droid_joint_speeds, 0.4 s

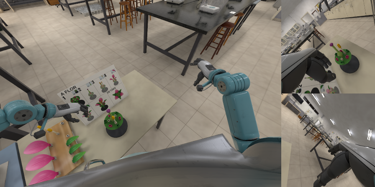R joints -7 27 20 131 20 -62 13, 442 -400 1146, 47 -9 -88, 87 -15 48, 96, tips 15 -12 123, 21 106 124, 4 106 125. L joints 68 70 -95 115 83 -32 -18, 378 234 1033, -1 -4 -100, -52 85 -3, 28, tips 15 -25 125, 21 -69 126, 4 -69 126. Torso joints 489. Base. Head -13 53. Camera 94 -16 1538, 58 -14 -80, -23 -97 0

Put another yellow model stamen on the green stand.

[0.00, 0.00, 0.00, 0.00, 0.00, 0.00, 0.00, 0.00, 0.000, 0.000, 0.000, 0.000, 0.000, 0.000, 0.000, 0.000, 0.000, -0.31, 0.33, 0.00, -0.39, -0.29, 0.50, 0.59, 0.70, 0.000, 0.000, 0.000, 0.000, 0.000, 0.000, 0.000, 0.000, 0.000, 0.000, 0.000, 0.000, 0.000, 0.00, 0.00]
